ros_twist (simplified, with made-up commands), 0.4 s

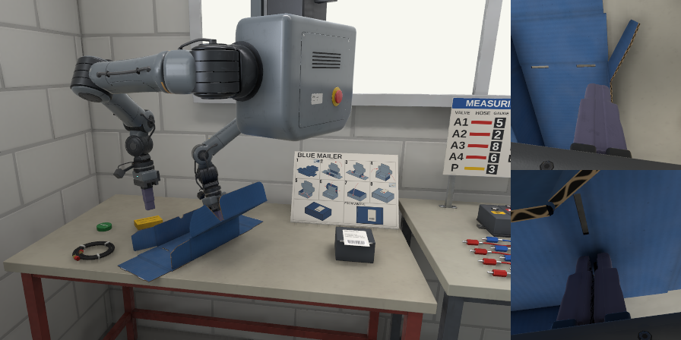R 404 -133 21, -34 -2 -94, 8 -100 0, 7. L 481 132 158, -14 -2 -99, 97 -22 -13, 0. Base. Camera -551 823 599, 62 -74 -26, -77 -64 0

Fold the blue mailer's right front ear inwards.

right_twist: {linear: {x: 0.000, y: 0.000, z: 0.000}, angular: {x: 0.00, y: 0.00, z: 0.00}}
right_gripper: {position: 0.006}
left_twist: {linear: {x: 0.159, y: 0.097, z: -0.149}, angular: {x: 0.06, y: -0.28, z: 0.56}}
left_gripper: {position: 0.000}
cmd_vel: {linear: {x: 0.000, y: 0.000}, angular: {z: 0.000}}
